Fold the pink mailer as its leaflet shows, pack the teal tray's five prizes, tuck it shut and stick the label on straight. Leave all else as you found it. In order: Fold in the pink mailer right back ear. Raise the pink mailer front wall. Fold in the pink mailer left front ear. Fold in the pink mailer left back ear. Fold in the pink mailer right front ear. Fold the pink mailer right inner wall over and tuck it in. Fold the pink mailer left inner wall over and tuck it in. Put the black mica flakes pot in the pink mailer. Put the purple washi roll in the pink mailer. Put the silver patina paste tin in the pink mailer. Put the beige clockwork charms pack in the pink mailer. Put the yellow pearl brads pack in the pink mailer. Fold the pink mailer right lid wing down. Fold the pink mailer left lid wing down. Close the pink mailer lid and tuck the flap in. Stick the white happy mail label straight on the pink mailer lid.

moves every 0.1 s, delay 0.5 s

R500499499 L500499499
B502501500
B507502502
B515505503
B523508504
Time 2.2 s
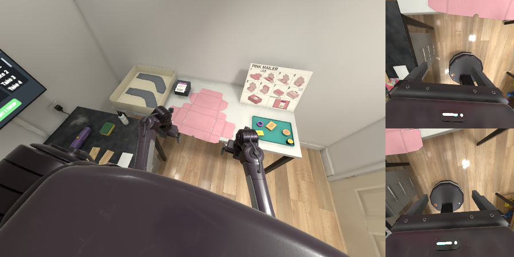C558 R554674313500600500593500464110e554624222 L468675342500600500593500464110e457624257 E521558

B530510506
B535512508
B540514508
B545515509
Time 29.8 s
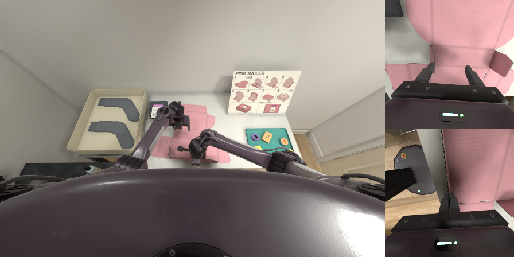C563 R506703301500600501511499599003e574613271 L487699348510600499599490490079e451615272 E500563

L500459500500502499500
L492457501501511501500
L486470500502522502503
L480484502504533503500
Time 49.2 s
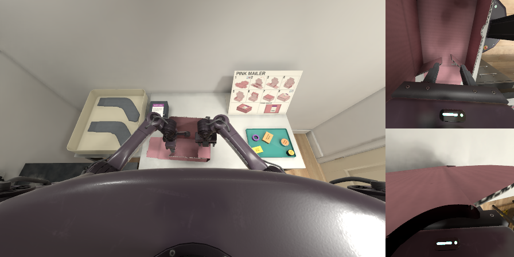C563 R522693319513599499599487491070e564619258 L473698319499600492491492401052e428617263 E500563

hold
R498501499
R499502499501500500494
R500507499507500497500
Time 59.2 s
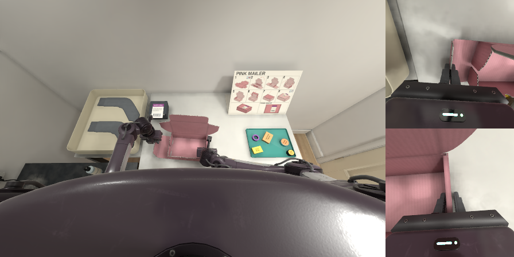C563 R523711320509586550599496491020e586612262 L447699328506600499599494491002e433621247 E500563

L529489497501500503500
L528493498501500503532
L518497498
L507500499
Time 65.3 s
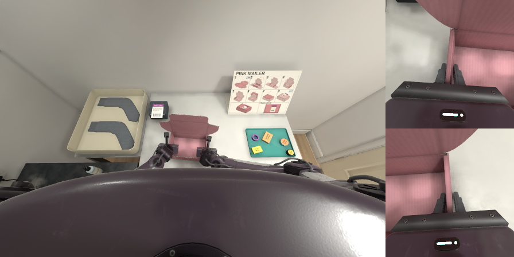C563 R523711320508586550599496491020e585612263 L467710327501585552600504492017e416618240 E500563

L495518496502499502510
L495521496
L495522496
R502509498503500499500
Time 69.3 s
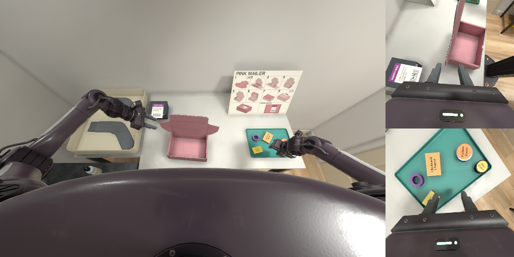C563 R629694310516596523581501441056e625578236 L451665340564577506511499401042e390591267 E500563

hold
hold
hold
R505522504
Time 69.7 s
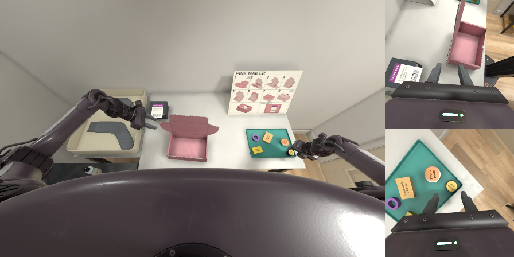C564 R651696307517597520576500435056e624579238 L451665340564577506511499401042e389591267 E500563

R509541509
R503534508 L500500499
R501515504
R500504500
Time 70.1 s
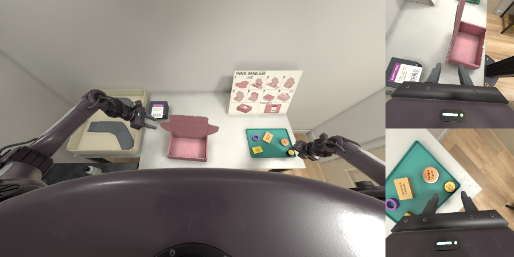C563 R651696308517596520576500435056e625579238 L451665340564577506511499401042e390591267 E500563

R499500498500500500500
hold
R499499499500500500460
R499499500500500500460
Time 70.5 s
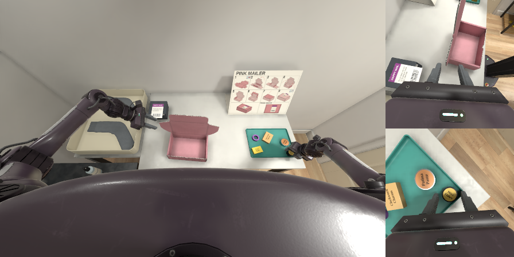C564 R653709310517597520576500435056e617590245 L451665340564577506511499401042e390591266 E500563

R499499500500500500460
hold
R499499499500500500460
hold
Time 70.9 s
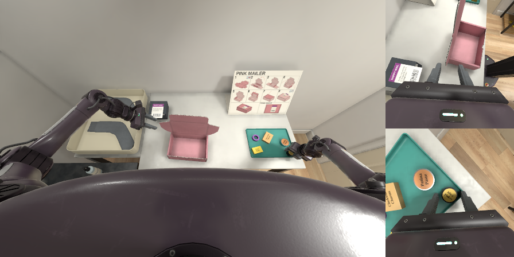C563 R654709310517597520576500435056e616591247 L451665340564577506511499401042e390591267 E500563

hold
hold
hold
hold
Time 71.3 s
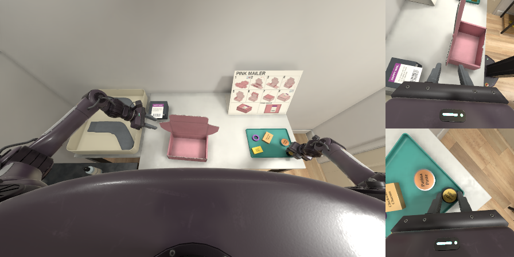C563 R654709311516597520576500435039e616591247 L451665340564577506511499401042e390591267 E500563

R500498498
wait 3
R497479499502500498500
R490461500504500496500
R470465500504497497500
R449480501503495499500
R437488503502494499500e505490495
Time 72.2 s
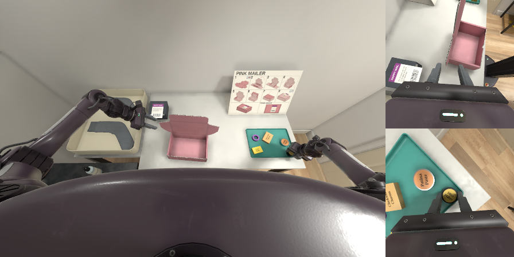C563 R654709310516597519576500435039e616591247 L451665340564577506511499401042e390591267 E500563

R433492505501493499500
R432494505501493500500
R432494504501493500500
R432494503501493500500
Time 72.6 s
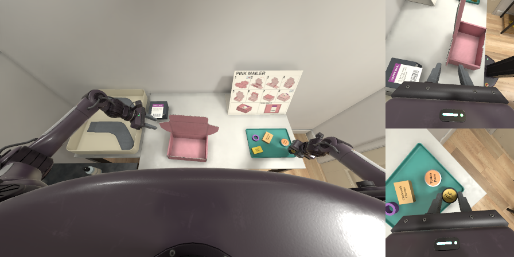C563 R645697311520595524578500437039e624580237 L451665340564577506511499401042e390591267 E500563

R433493503501493499500
R433493504501493499500
R433494505501493500500e483525508
R433494504501493500500e481525511
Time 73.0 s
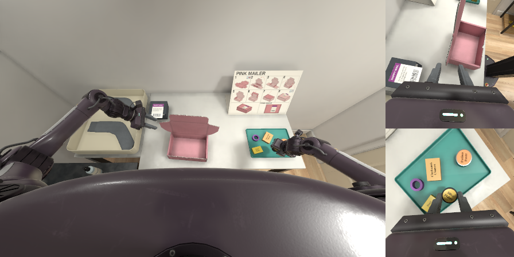C564 R616694313518594528584500445039e623581236 L452666340564577506511499401042e390591267 E500563

R433494504502493499500
R433494504502493499500
R433494504501493500500
R434495505500494500500e469525521
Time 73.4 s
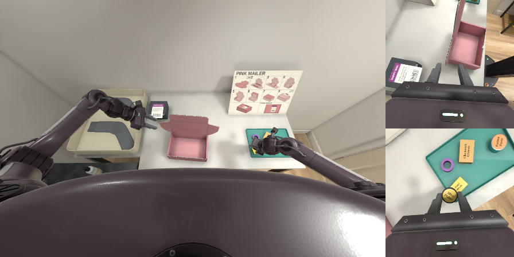C563 R587691316516594531589500454039e618591238 L451665340564577506511499401042e390591267 E500563

R435497505500494500500e466523525
R435497506500493501500e463521525
R435498505499493501500e460518525
R436498505499494501500
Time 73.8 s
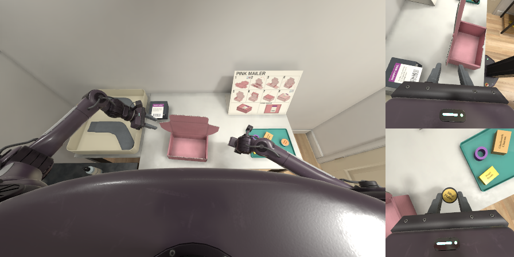C563 R561689318514593534593500463039e610600241 L452666340564577506511499401042e390591267 E500563

R436498505499494501500
R436497505499494500500
R437498505500493500500
R440501505499494501500
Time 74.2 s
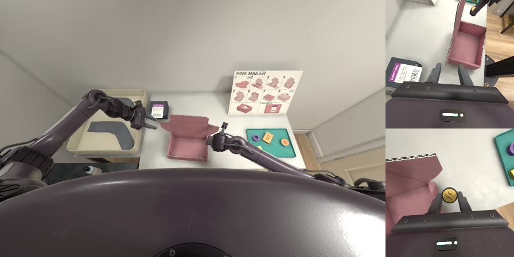C564 R529687321510593535596500474039e592611254 L452665340564577506511499401042e391591267 E500563

R448506506498495501500
R465518507497496501500
R483530509496498501500
R496539510495499502500e471492511
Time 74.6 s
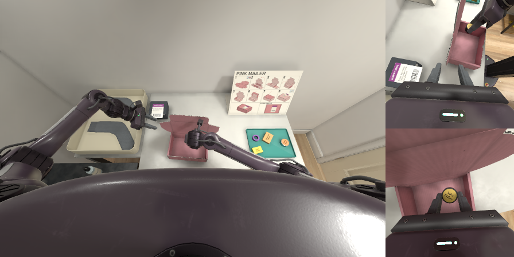C564 R500687324507594534599499483039e571616264 L452666340564577506511499401042e391591266 E500563

R502541511495500502500e471490512
R503532507497500501500
R502518503499500500514
R502507501500500500508
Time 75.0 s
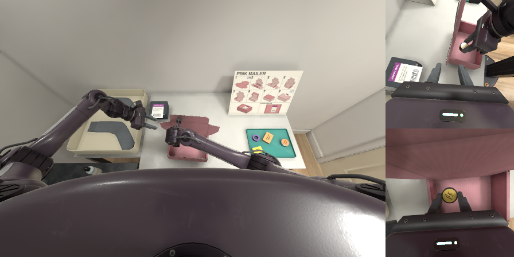C564 R481693328504595531599499490039e553615270 L452666340564577506511499401042e391591266 E500563

hold
hold
hold
R502499499
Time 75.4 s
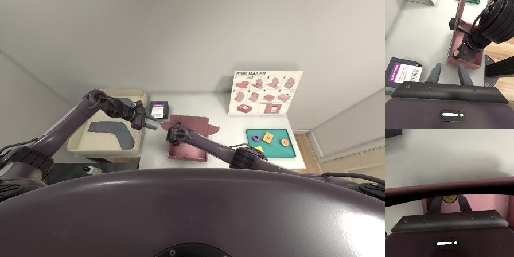C564 R480708332503597525600500490039e543611273 L452666340564577506511499401042e391591266 E500563

hold
hold
hold
hold
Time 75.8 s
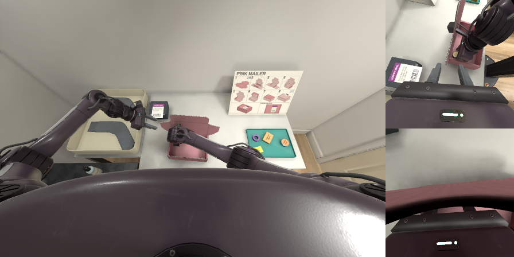C564 R480709333503597525599500490047e543611273 L452666340564577506511499401042e391591266 E500563

hold
R502499499
R503499499
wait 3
R500477493503500500500e517504500
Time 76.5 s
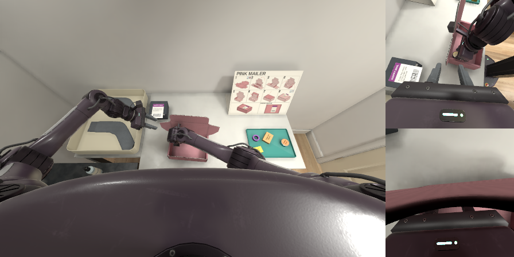C564 R481709333503597525599500490047e543611273 L452666340564577506511499401042e391591266 E500563

R500455487505500500500
R509451485506501500500
R519458485505502499505
R538473488504505499500
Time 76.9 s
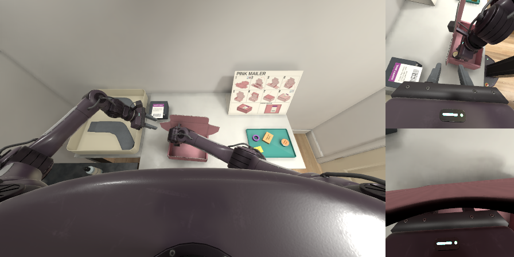C564 R481709332503597525599500490047e544611273 L452666340564577506511499401042e391591266 E500563

R557489491502507499510
R569498492501508499500
R572500492501509499514e551493479
R572500492501509500500e549489478
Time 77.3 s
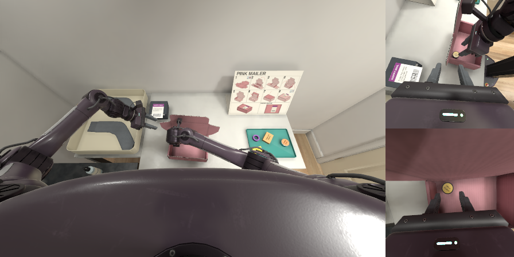C564 R484690327503594533599500488047e560615269 L452665340564577506511499401042e391591266 E500563

R572500492501509500504e546487475
R571501492501510499500e540486474
R570502494501510499500e535484475
R569504500500511500500e527485477
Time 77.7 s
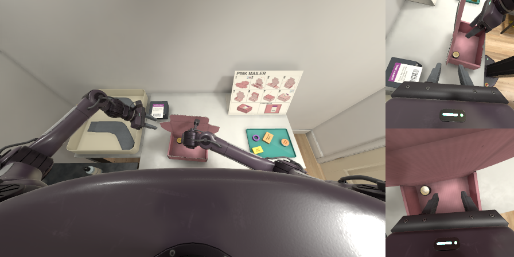C564 R511688323508593535597500477061e582614260 L452666340564577506511499401042e391591266 E500563

R568506505499513501500e518489480
R567509511497514502500e508495487
R566512516497516502500
R564512518497517502500
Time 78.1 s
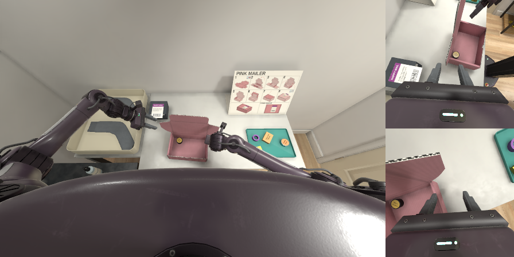C563 R542688320513593534593500463065e600607248 L452665340564577506511499401042e390591267 E500563

R563512518496517502500
R564512519496516502500e495502517
R562512518497516503500
R542507512498511502500
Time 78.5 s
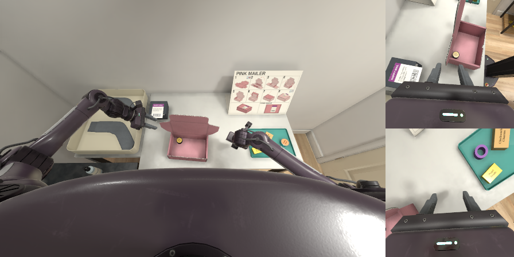C563 R571692325518594528583501444065e605604242 L452666340564577506511499401042e390591267 E500563

R515502503
R501499499
hold
hold
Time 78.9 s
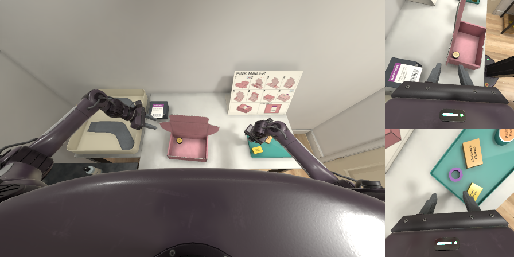C564 R599698333520596518566500425065e604605247 L452665340564577506511499401042e390591267 E500563

hold
R499500500
R498500501
hold
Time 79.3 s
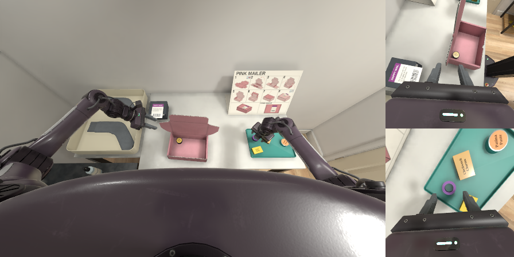C564 R603699334520597516564500423065e603605249 L451665340564577506511499401042e390591266 E500563

hold
hold
R504521503
R508540507
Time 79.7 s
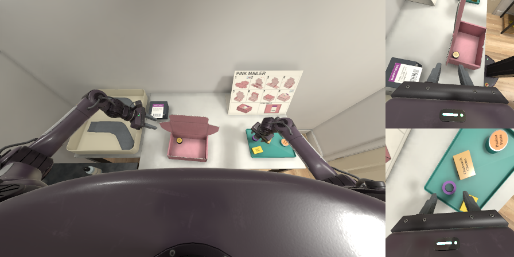C564 R603699334520597516564500423065e603605249 L451665340564577506511499401042e390591266 E500563

R507533506
R503515503
R501505500
hold
